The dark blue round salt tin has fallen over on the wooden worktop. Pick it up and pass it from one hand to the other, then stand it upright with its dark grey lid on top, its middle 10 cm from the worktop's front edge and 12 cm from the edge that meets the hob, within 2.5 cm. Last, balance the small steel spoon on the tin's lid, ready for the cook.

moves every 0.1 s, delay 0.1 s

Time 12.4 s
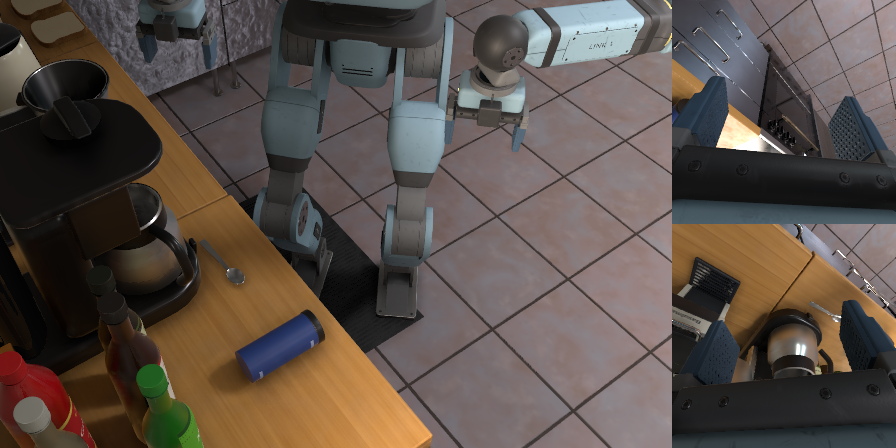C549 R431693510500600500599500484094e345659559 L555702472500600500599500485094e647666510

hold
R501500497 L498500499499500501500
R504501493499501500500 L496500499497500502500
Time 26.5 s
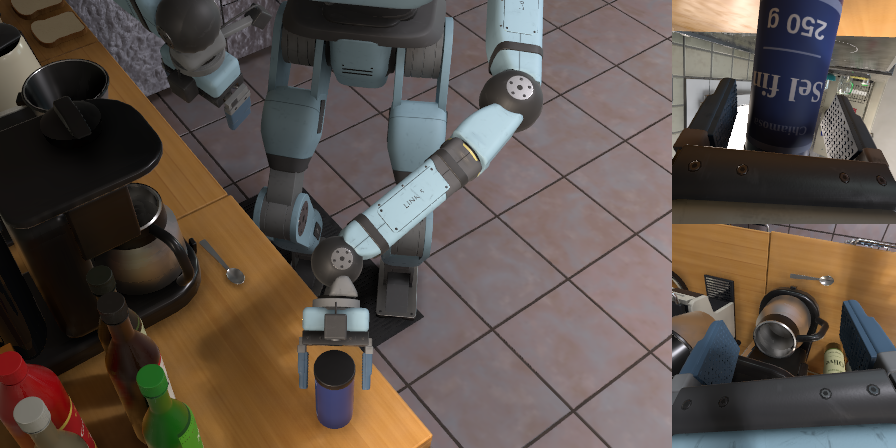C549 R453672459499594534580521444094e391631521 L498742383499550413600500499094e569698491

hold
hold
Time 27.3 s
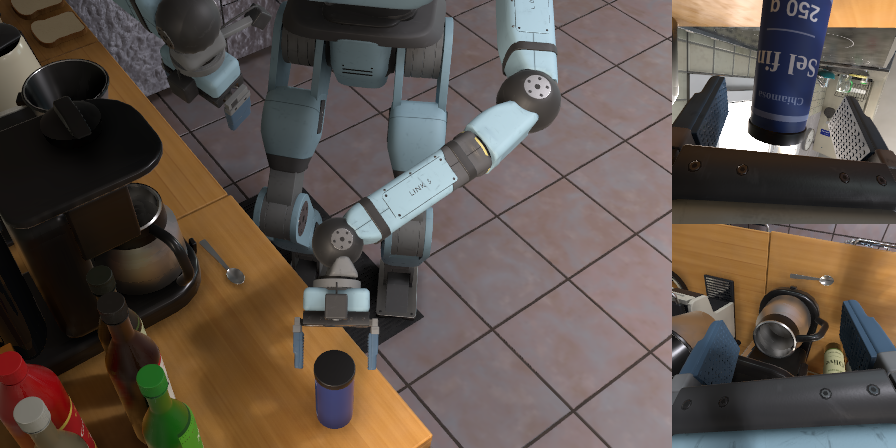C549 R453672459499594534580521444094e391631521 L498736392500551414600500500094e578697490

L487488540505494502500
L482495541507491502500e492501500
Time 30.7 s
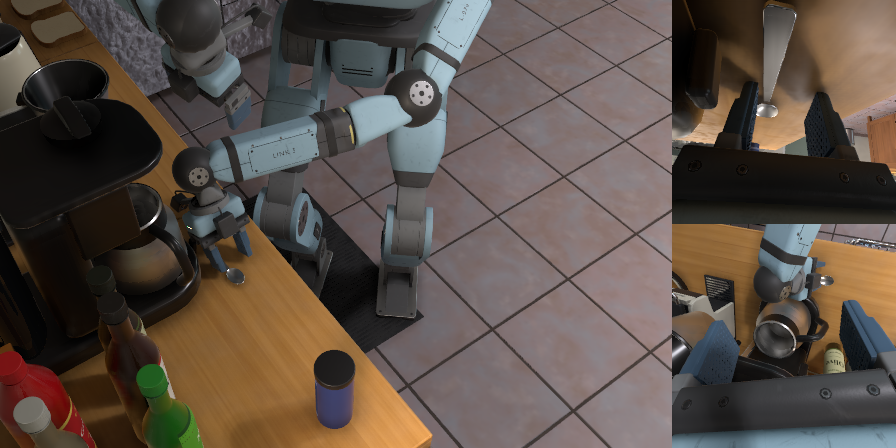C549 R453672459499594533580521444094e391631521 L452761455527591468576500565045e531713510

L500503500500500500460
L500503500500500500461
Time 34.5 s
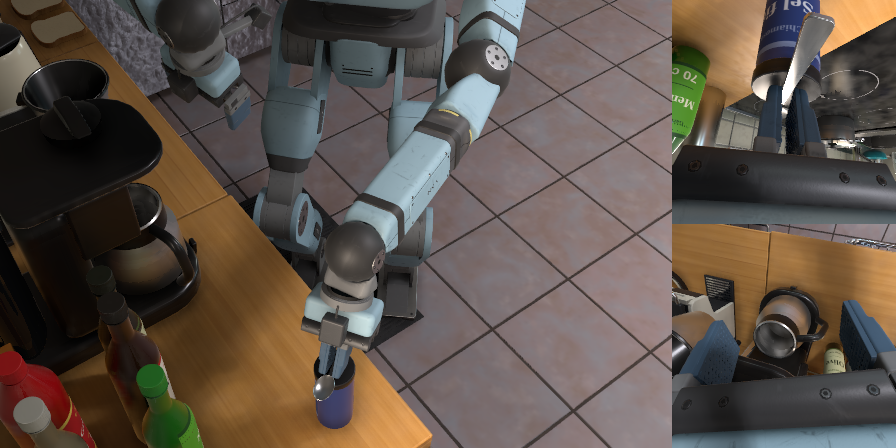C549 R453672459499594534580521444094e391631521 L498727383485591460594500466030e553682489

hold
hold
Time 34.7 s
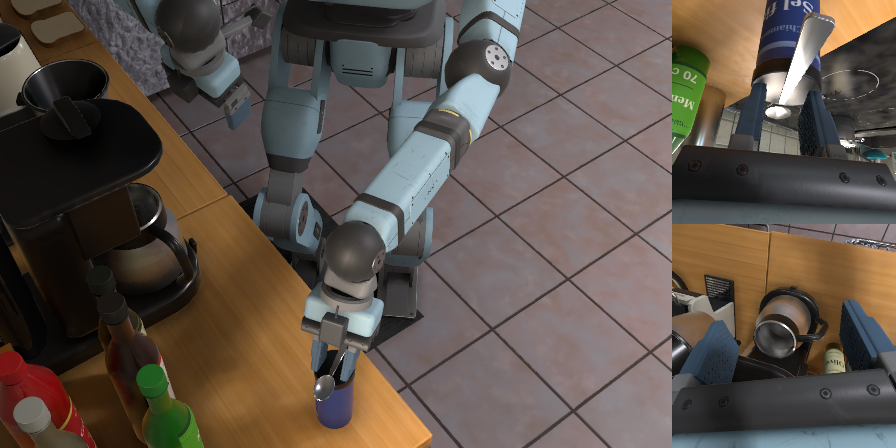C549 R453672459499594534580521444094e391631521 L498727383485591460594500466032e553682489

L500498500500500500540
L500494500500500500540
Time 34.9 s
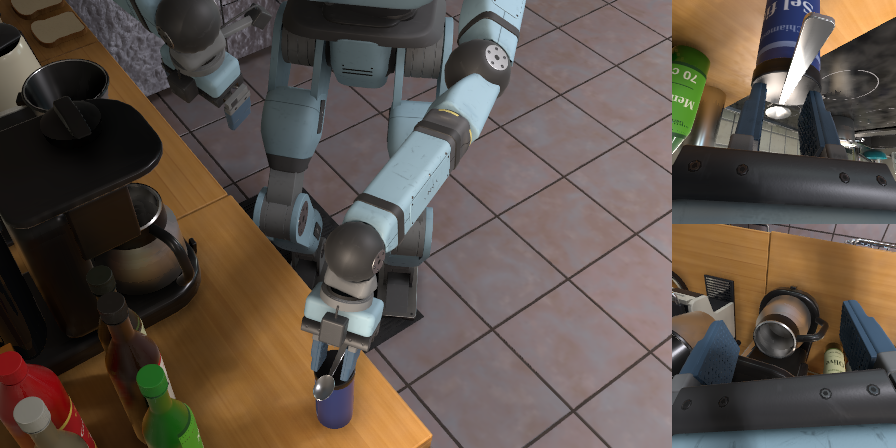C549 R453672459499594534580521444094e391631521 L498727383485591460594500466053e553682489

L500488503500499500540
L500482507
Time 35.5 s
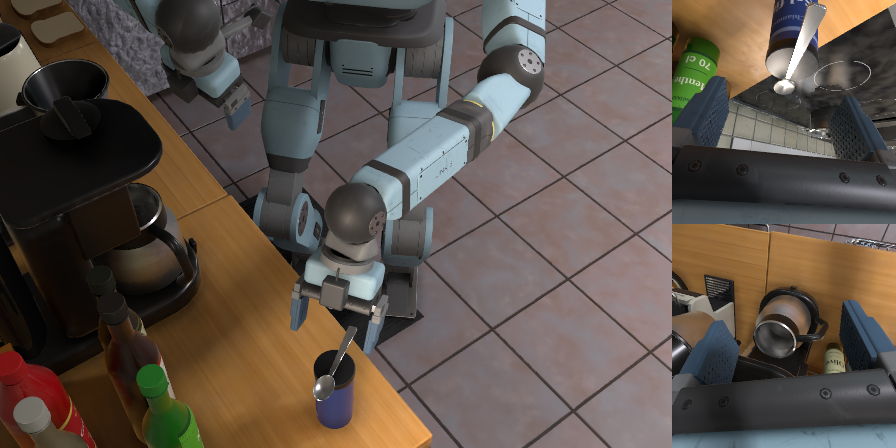C549 R453672459499594534580521444094e390631521 L498713392486590460594500467093e569684486

L501483525
L500490516
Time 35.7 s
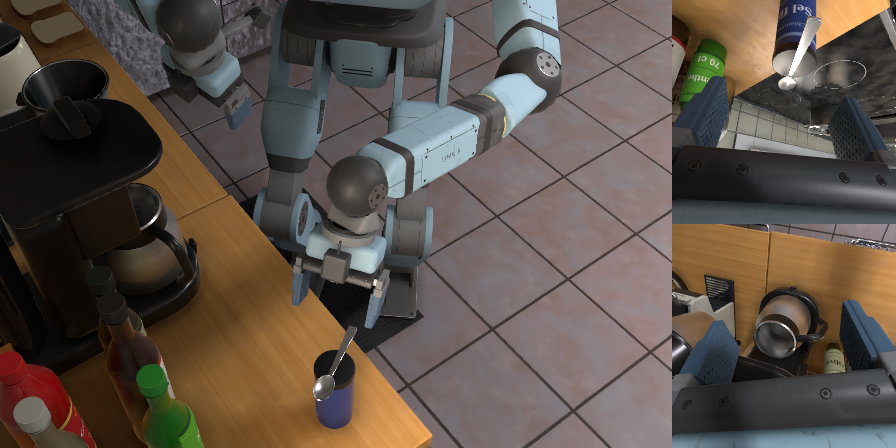C549 R453672459499594533580521444094e391631521 L498709398486590460594500467093e575685486

L500495508
hold
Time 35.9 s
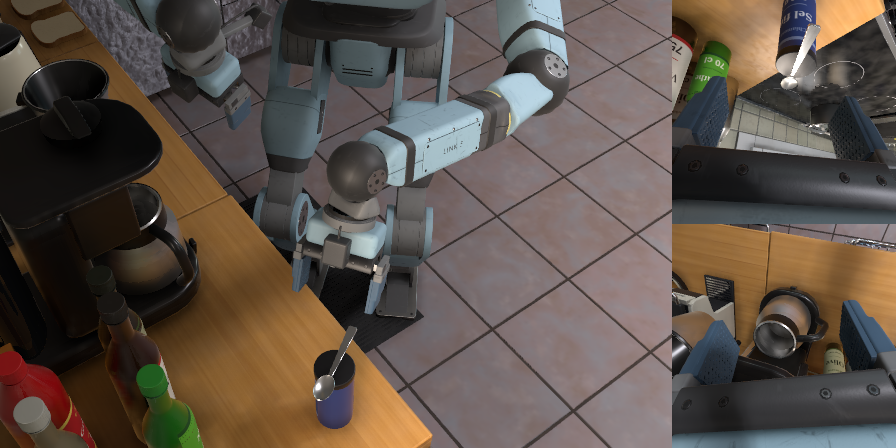C549 R453672459499594534580521444094e391631521 L498708400486590460594500467093e576685486

L500500501
hold
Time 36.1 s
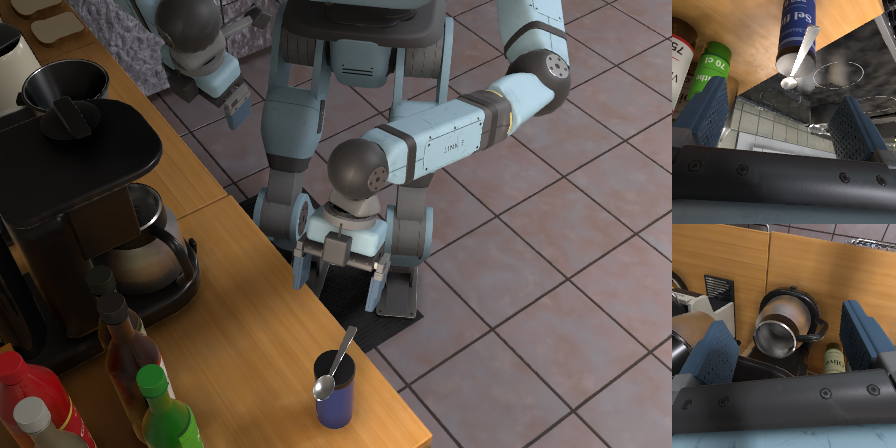C549 R453672459499594534580521444094e391631521 L498708400486591460594500467093e576685486

hold
hold
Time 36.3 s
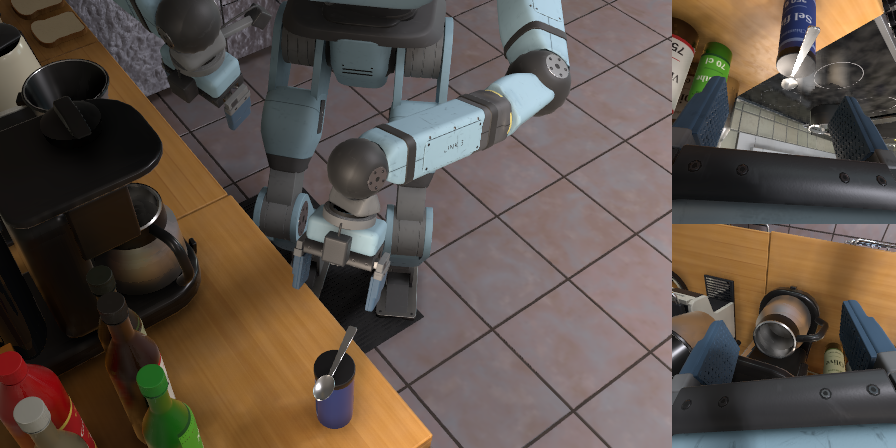C549 R453672459499594534580521444094e391631521 L498708400486591460594500467093e576685486

hold
hold
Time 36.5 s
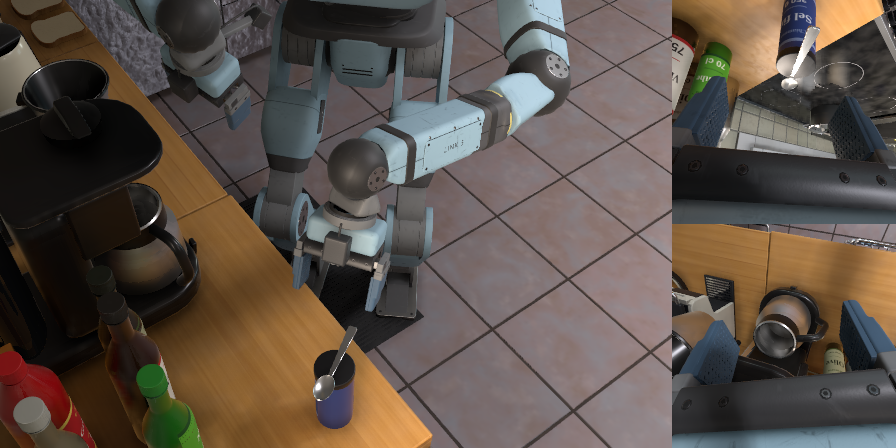C549 R453672459499594534580521444094e391631521 L498708400486591460594500466093e576685486

hold
hold
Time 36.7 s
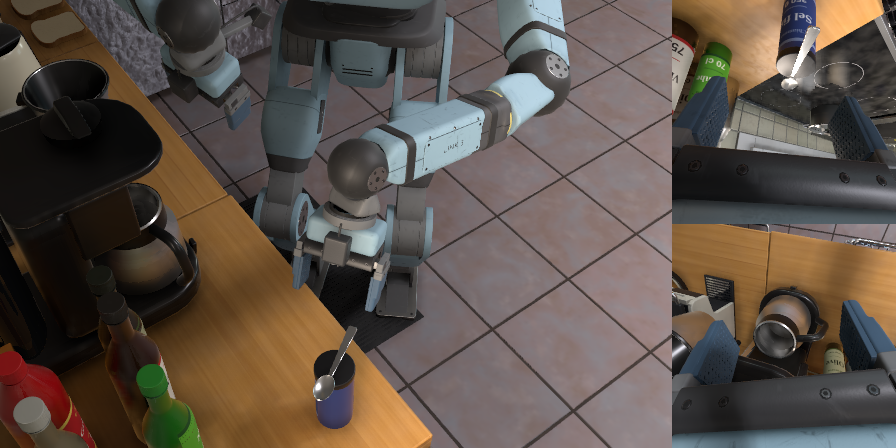C549 R453672459499594534580521444094e391631521 L498708400486591460594500466093e576685486

hold
hold
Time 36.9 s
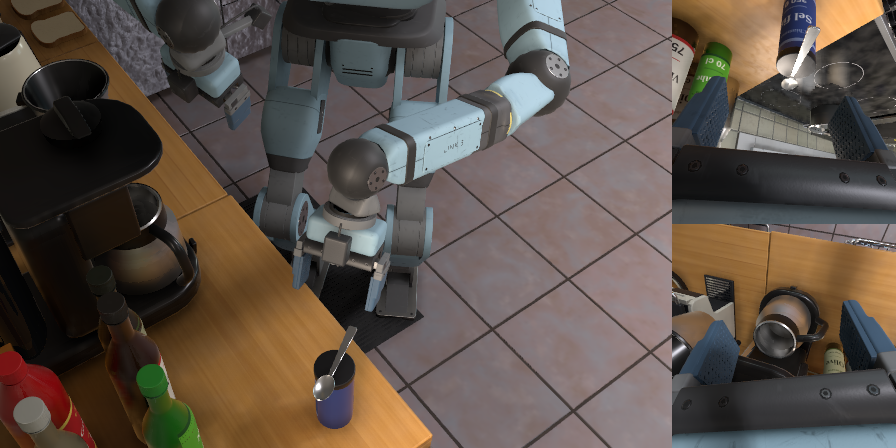C549 R453672459499594534580521444094e391631521 L498708400486591460594500466093e576685486

hold
hold
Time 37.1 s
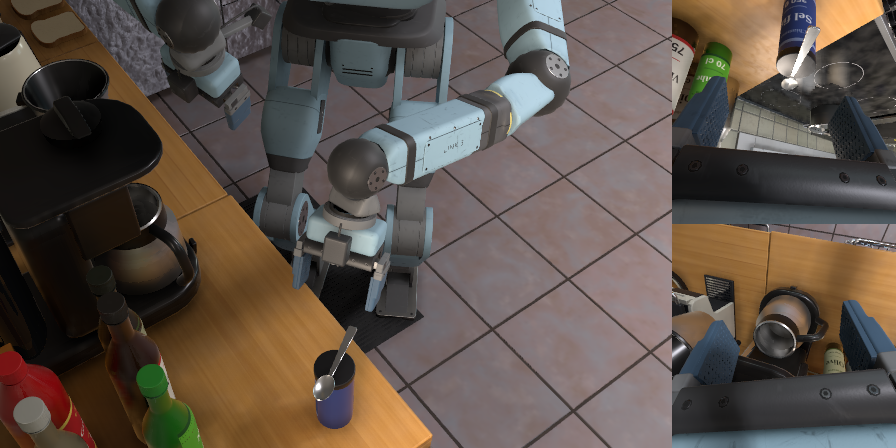C549 R453672459499594534580521444094e391631521 L498708400486591460594500466093e576685486

hold
hold
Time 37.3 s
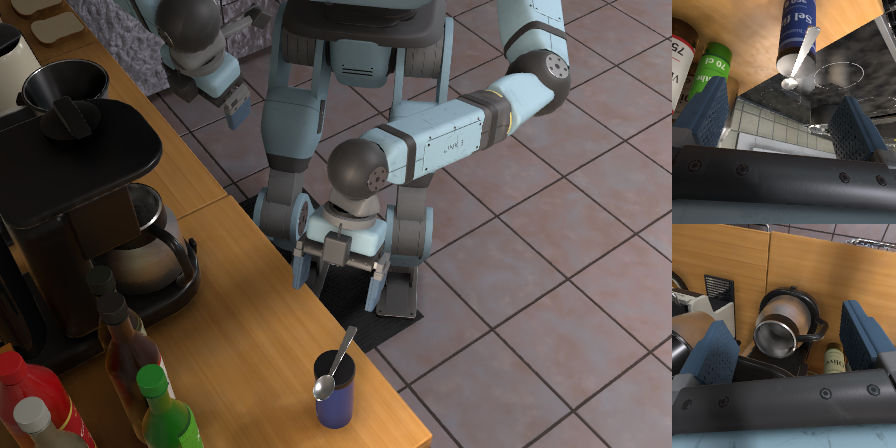C549 R453672459499594534580521444094e391631521 L498708400486591460594500466093e576685486

hold
hold
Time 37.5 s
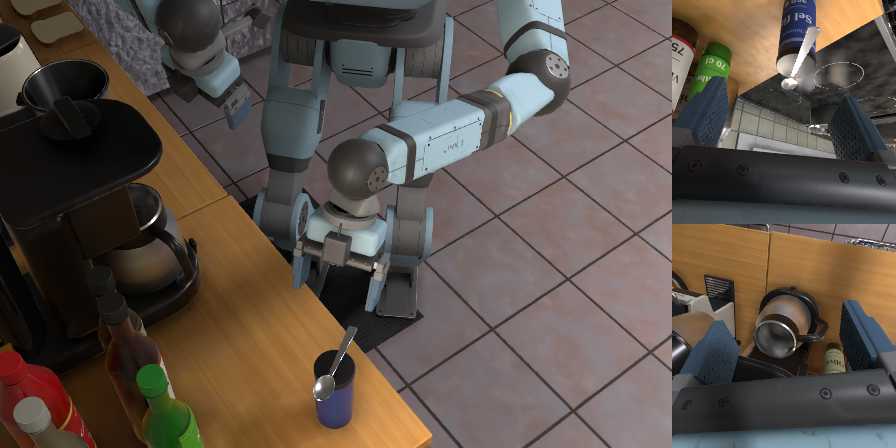C549 R453672459499594534580521444094e391631521 L498708400486591460594500466093e576685486

done
